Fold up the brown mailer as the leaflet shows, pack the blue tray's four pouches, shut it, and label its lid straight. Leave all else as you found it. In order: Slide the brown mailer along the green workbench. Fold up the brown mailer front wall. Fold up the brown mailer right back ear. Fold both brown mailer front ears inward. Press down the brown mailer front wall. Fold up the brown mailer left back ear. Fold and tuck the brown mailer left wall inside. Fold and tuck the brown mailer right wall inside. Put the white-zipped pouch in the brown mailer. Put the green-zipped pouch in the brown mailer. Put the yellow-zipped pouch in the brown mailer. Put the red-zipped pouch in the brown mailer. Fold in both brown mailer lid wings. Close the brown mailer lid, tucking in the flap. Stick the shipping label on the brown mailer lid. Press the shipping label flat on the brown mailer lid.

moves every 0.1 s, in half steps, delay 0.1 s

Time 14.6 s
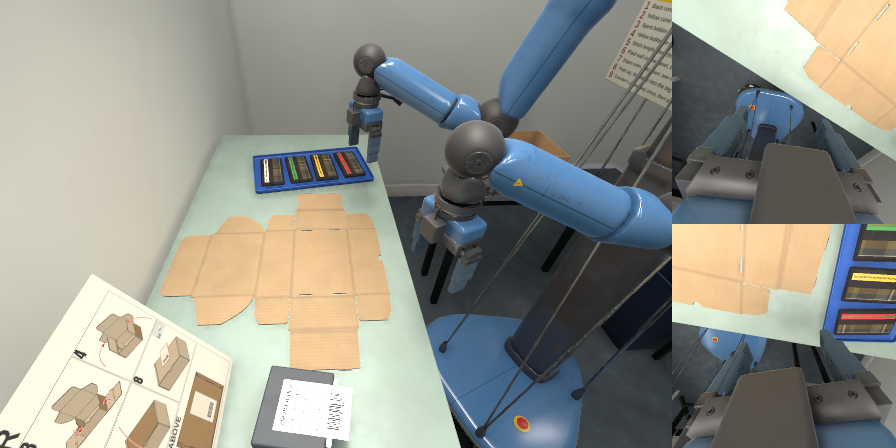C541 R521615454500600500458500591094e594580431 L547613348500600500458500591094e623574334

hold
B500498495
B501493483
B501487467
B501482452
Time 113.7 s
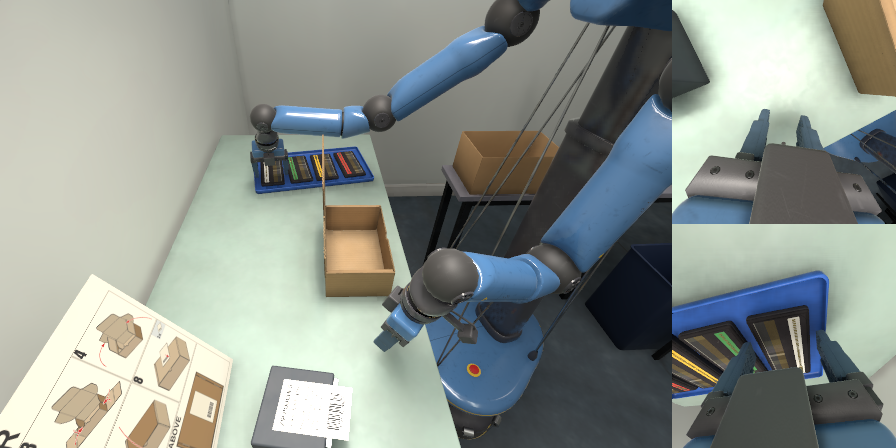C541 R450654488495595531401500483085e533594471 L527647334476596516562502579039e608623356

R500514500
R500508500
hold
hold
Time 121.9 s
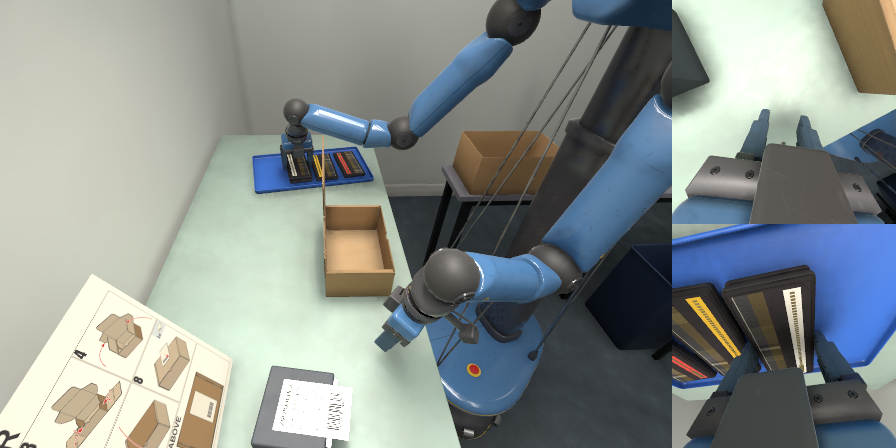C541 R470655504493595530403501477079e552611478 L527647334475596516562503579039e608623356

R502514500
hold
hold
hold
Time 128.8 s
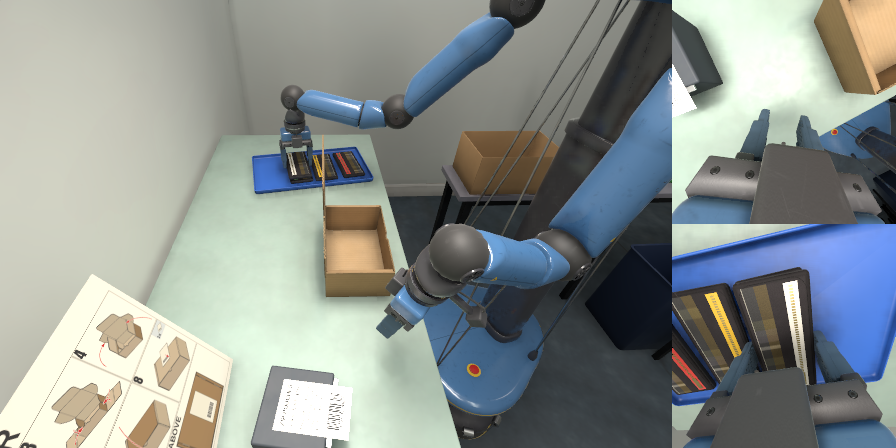C541 R470654503500600500402500479077e548598485 L527636334476596516562502579039e607613356

R500454500
R500458500
R500468500
R500484500
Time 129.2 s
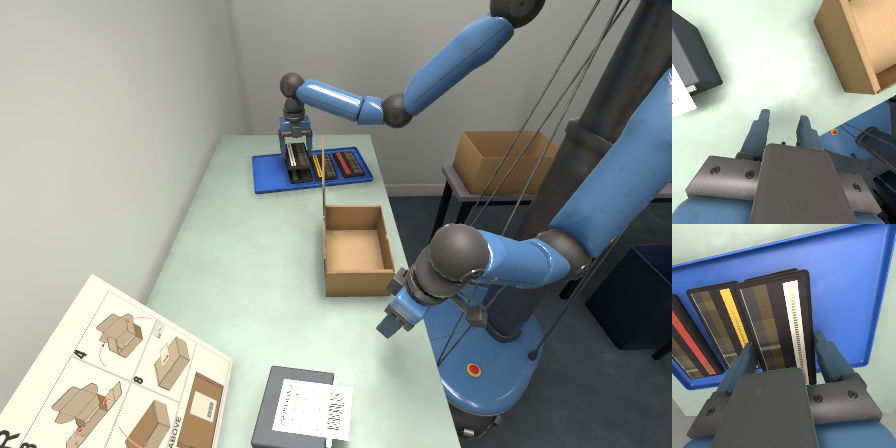C541 R470645503500600500402500479077e548597485 L527636334476596516562502579039e607613356

R500496500
hold
hold
R502496500 L500496500
R502484500e502486500 L500484500e500484500
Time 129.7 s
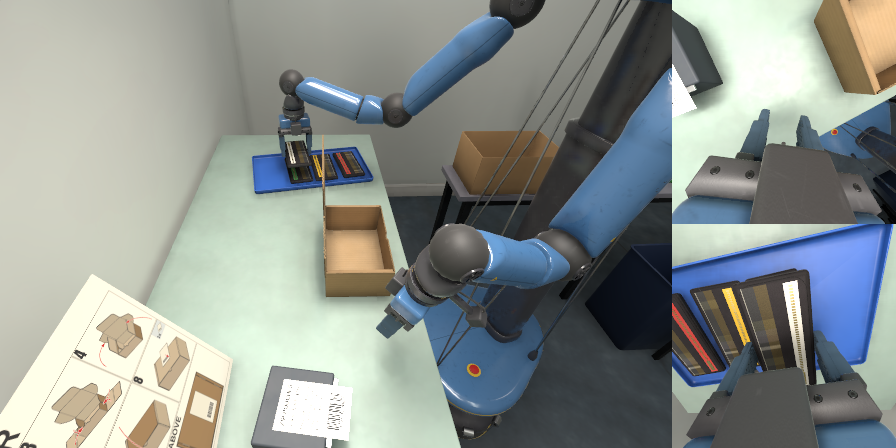C541 R470644503500600500402500479077e547597486 L527636334476596516562502579039e607613356

R502468500e502468500 L500468500e500466500
R500454500e500458500 L500456500e500458500
R500448500e498458500 L502448500e496458497
R500452500e500460500 L502452500e498460500
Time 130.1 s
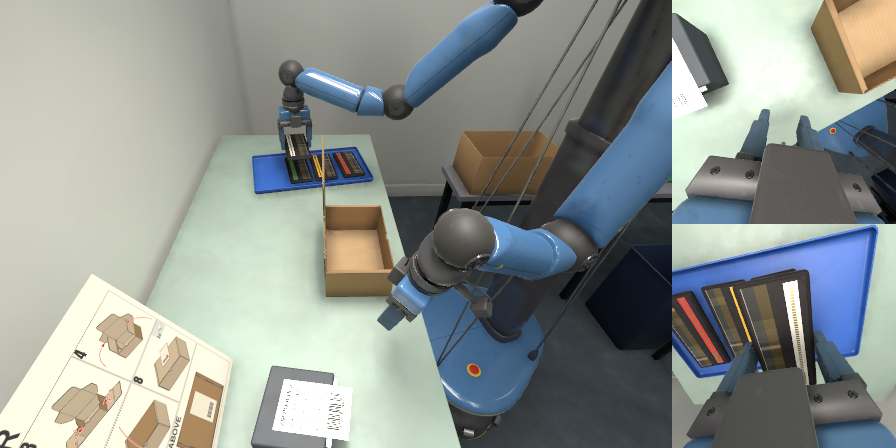C541 R470636503500600500402500479077e547591486 L527628334476596516562502579039e607607356

R500458500e500462500 L500458500e500460500
R500464498e502462500 L500464500e500460500
R500462500e500462500 L500462500e500460500
R502462500e500462500 L500462500e500462500
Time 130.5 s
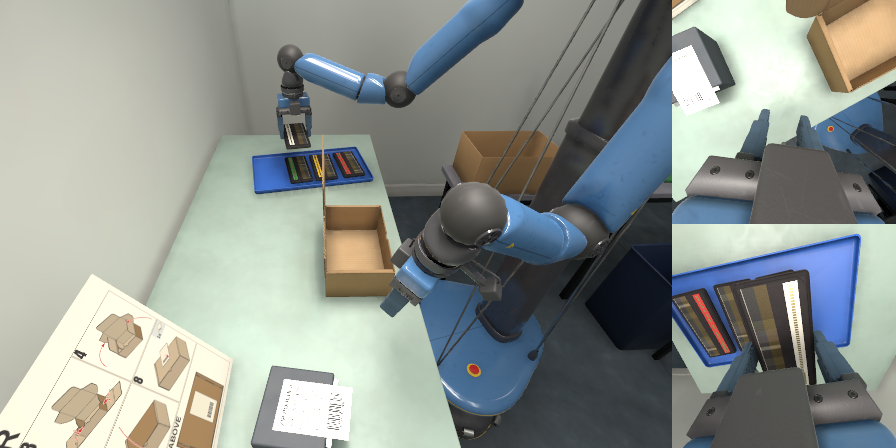C541 R470626503500600500402500479077e547582486 L527619334476596516562502579039e606598356

R500464500e502462500 L500464500e502462500
R500474500e502462498 L502474500e505462503
R500488500
hold
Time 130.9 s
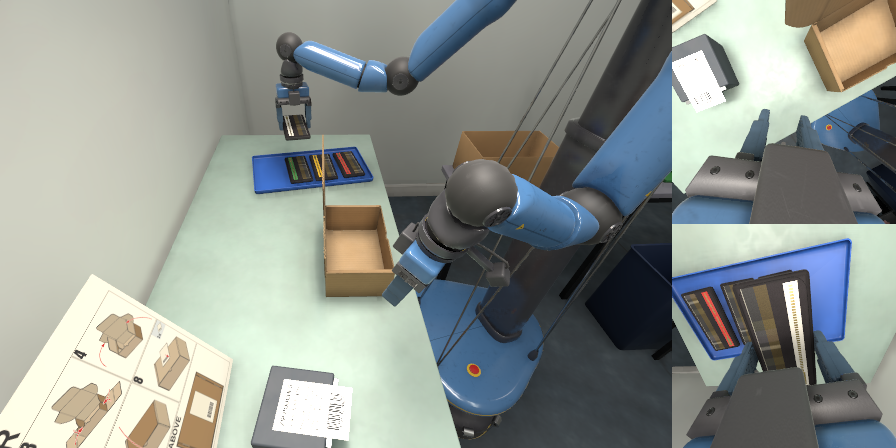C541 R470619503500600500402500479077e547573486 L527612335476596516562502579039e607589356

L500500500
hold
hold
R513498486500502502500
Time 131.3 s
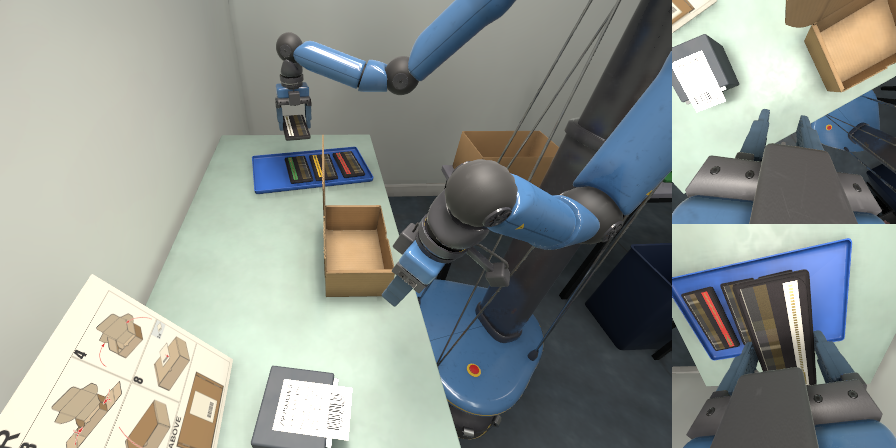C541 R470620503500600500402500479077e547573486 L527612334476596516562502579039e607589356

R526500471
R541500449499504504500
R555500431499506504500
R567502420499506504500
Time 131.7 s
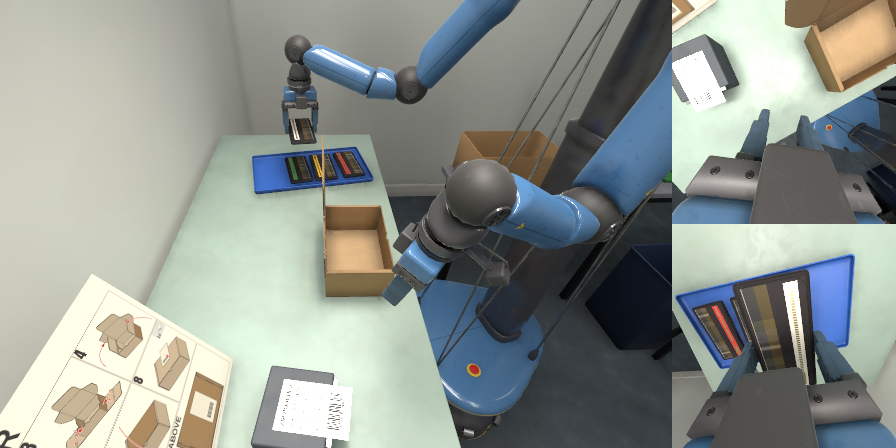C541 R477620495497600500402497481077e554578482 L527612335476596516562502579039e607589356

R573502413499506504500
R573504409499506504500
R573504409497506504500
R573504409497506504500
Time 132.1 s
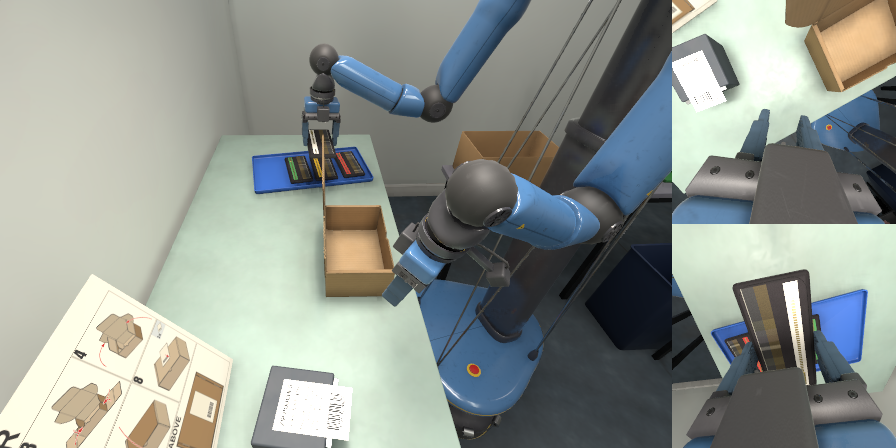C541 R493621475494600500401494486077e570587474 L527612334476596516562502579039e607589356

R572504406497506504500
R567506401498506502500
R557510397498506500500
R546514393499506496500
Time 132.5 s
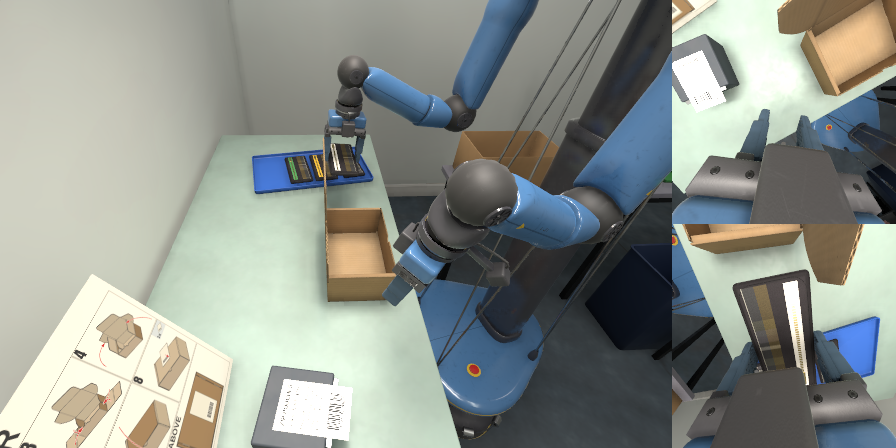C541 R509622454491600499401491491077e586592469 L527612335476596516562502579039e607589356

R534516391499506494500
R522520388499504494500
R513524386499504494500
R505528385499504494500
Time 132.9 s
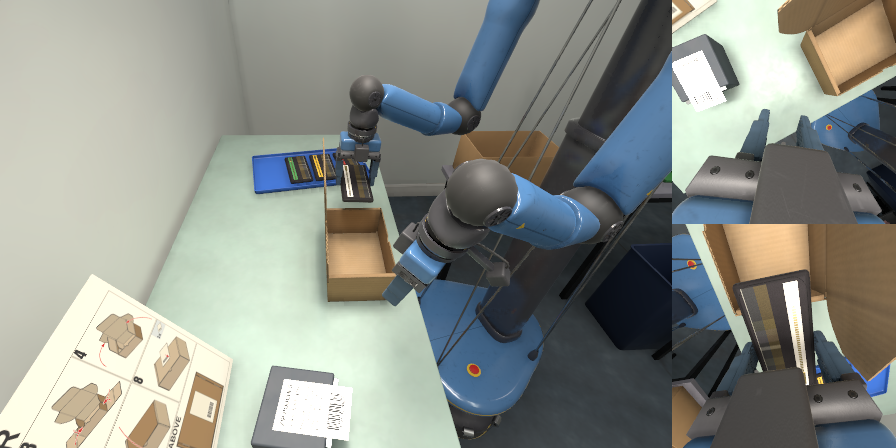C541 R516626430495600500400495495077e587592465 L527612335476596516562503579039e607589356

R498528385499504494500
R497526393499504494500
R496524405
R496518428
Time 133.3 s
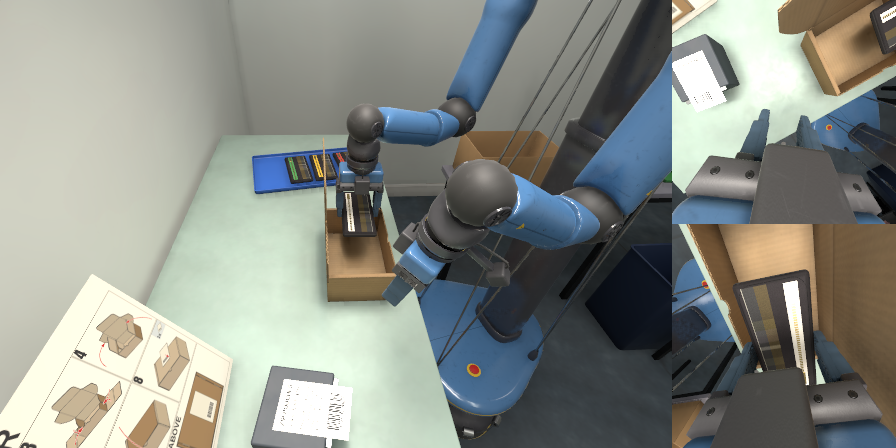C541 R516632406500600500400500498077e579589454 L527612334476596516562503579039e607589356

R497514453
R498524477
R499540494500502500500
R500560500
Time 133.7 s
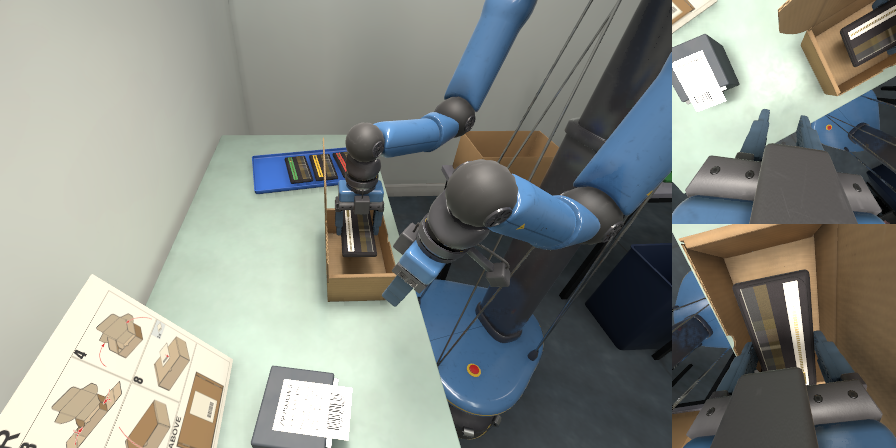C541 R515638397500600500400500498077e576586449 L527612334476596516562502579039e607589356

R500574500
R500574500
R500562500
R500544500
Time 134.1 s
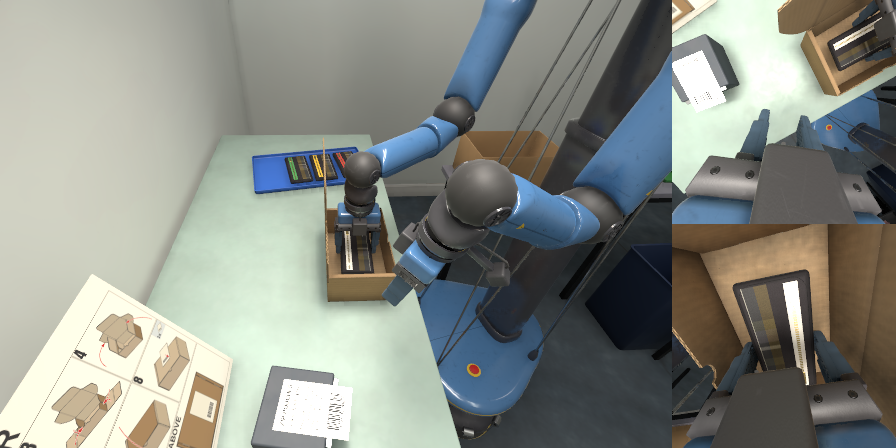C541 R515653397500600501400500498077e576586448 L527612334476596516562502579039e607589356

R500528500498500500511
R500514500
hold
hold
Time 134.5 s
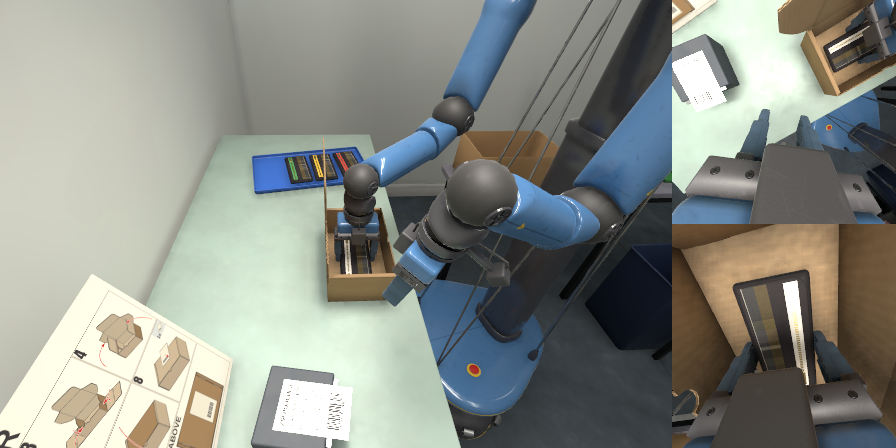C541 R515659397500600500400500499077e575586448 L527612334476596516562502579039e607589356

hold
hold
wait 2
R500496500
R500480500
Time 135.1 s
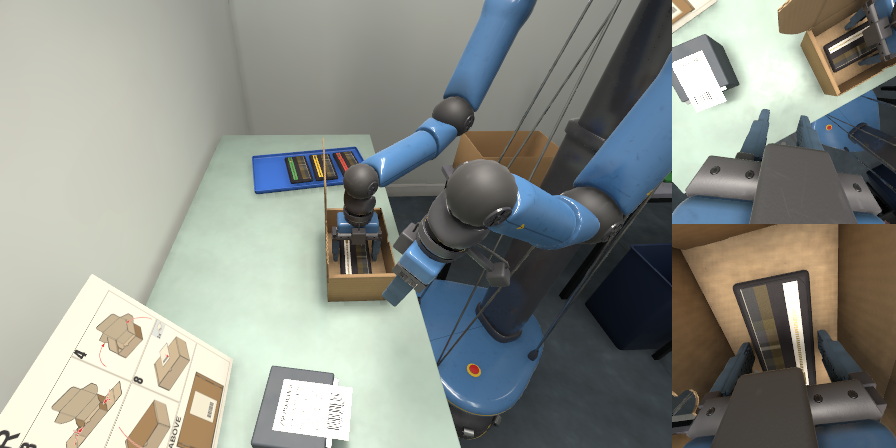C541 R515659397500600500400500498088e575586448 L527612334476596516562502579039e607589356

R500462500
R500438500
R502420502
R501414515
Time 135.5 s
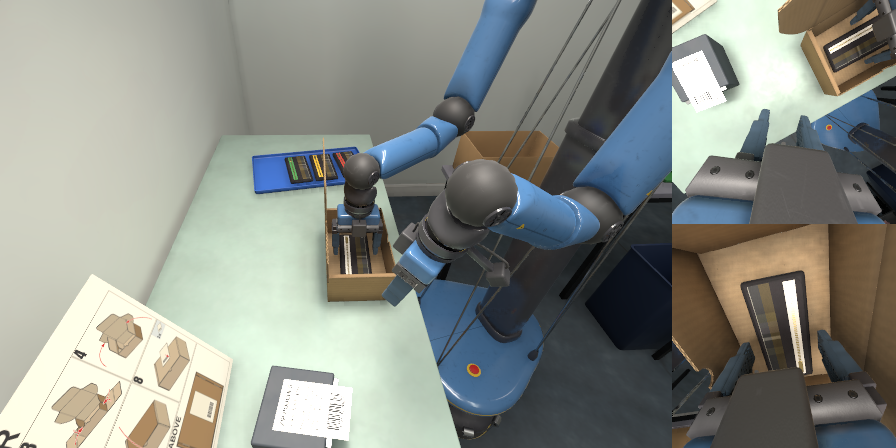C541 R515651397500600500400500498088e576586449 L527612334476596516562502579039e607589356

R502420533502498500500
R500448569
R500478602502498498500
R501494618502498498500
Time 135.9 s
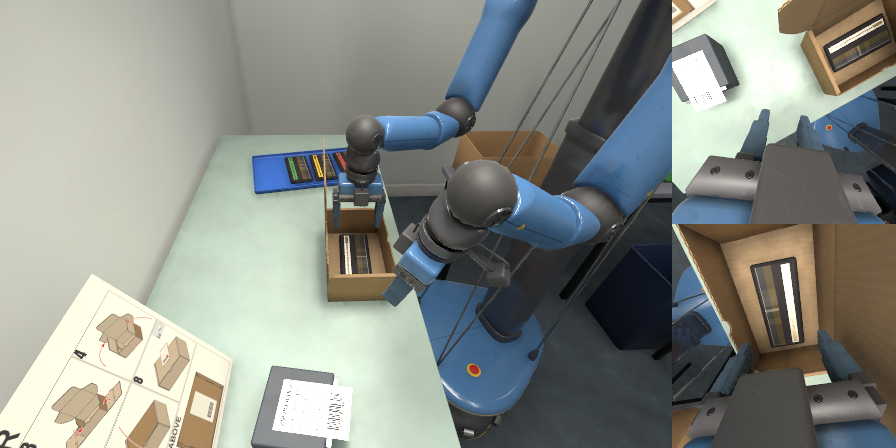C541 R515634405499600500400499498088e578588453 L527612334476596516562502579039e607589356

R502498623504498501500
R502500623504496501500
R500502622
R492504621504496499500
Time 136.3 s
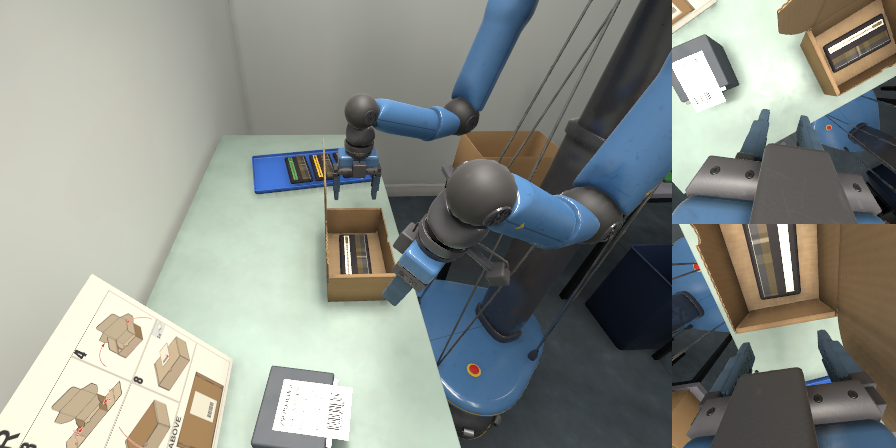C541 R516633431499600501400499495088e586592464 L527612335476596516562502579039e607589356

R482508621506496499500
R469512616506496501500
R457516612506494501500
R442518607506492501500
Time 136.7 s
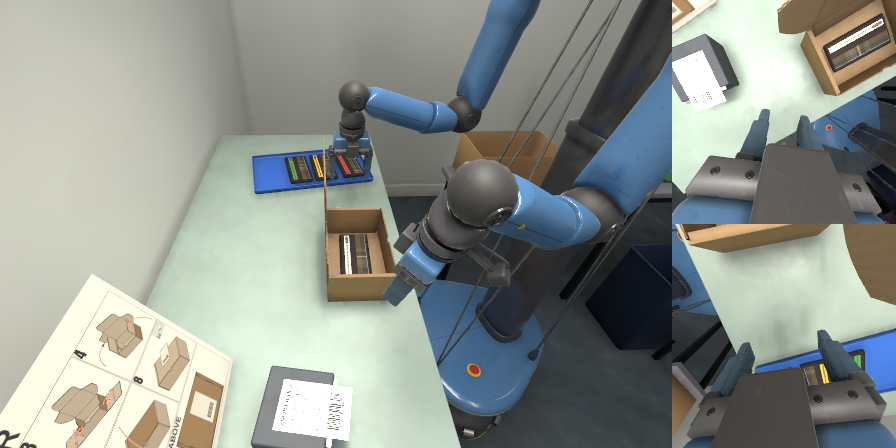C541 R512635458499600504400500492088e589593470 L527612334475596516562502579039e607589356

R429520600508492502500
R420524592508492502500
R414526585508492502497
R410528582508492502500
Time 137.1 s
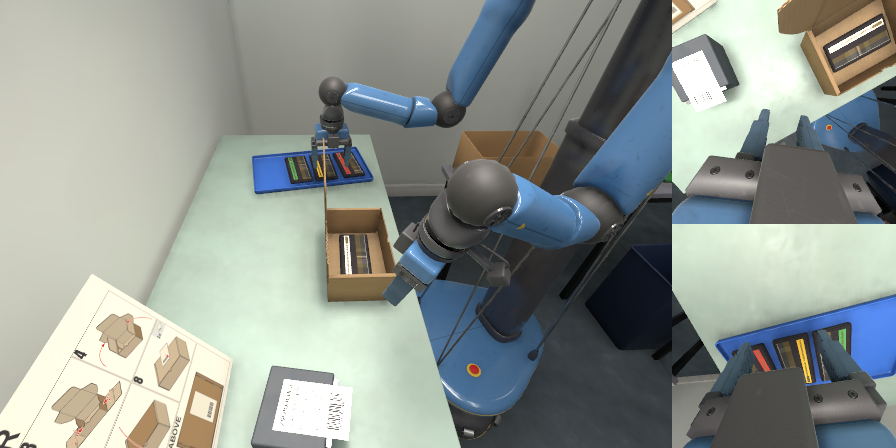C541 R497639479499600508401500486088e577590473 L527612334475596516562503579039e607589356

R413526580508492502500
R418524575507492504500
R425520569507492504500
R445514552
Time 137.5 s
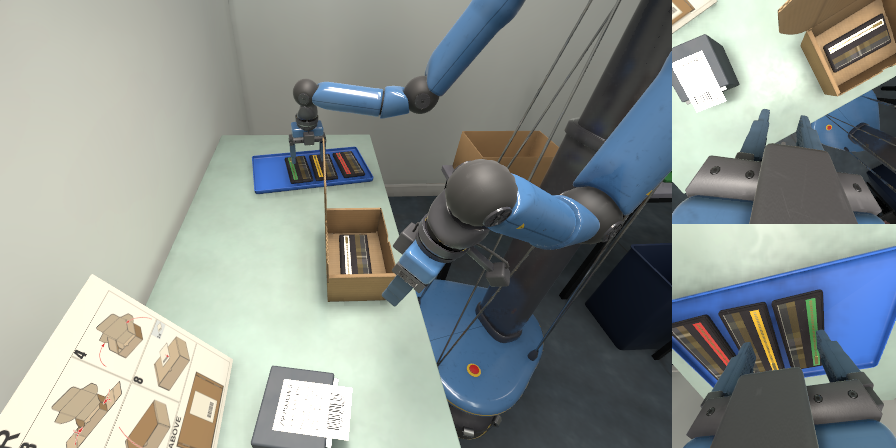C541 R478645497498599513402500480085e559582479 L527612334476596516562502579039e607589356

R465510534504496501500
R482506517
hold
R500498500
